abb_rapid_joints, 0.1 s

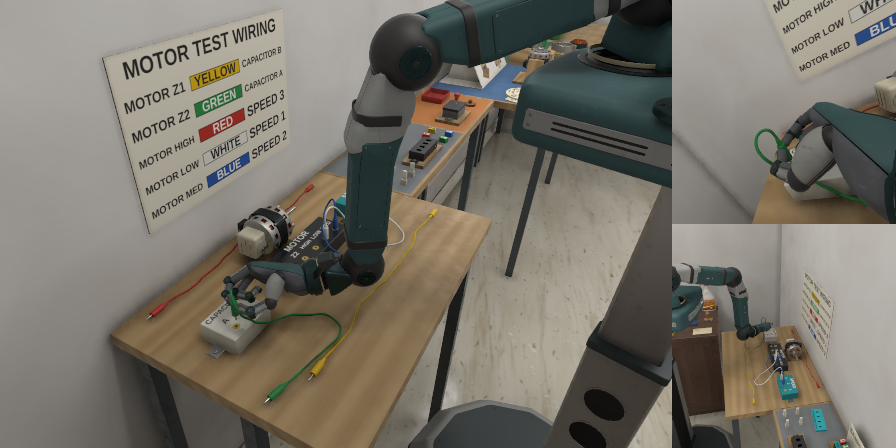R joints -51 98 81 -77 74, 412 498 929, 2 95 -32, 100 1 9, 1, tips 17 35 106, 19 57 108, 6 45 63. Torso joints 925. Camera -113 794 1492, 57 -60 -56, -72 -69 0
MoveAbsJ [-51.3,97.6,80.8,-76.6,74.3], vmax, fine, tool0;
g_MoveTo 0.9;
Set_thumb [17.4,35.2,106.4];
Set_index [18.5,56.9,107.7];
Set_middle [6.3,45.2,62.6];
Set_torso [925.2];

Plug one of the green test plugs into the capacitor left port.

MoveAbsJ [-50.9,99.1,78.5,-75.8,74.1], vmax, fine, tool0;
g_MoveTo 0.0;
Set_thumb [18.9,47.4,99.3];
Set_index [21.6,44.9,100.7];
Set_middle [6.3,44.4,63.2];
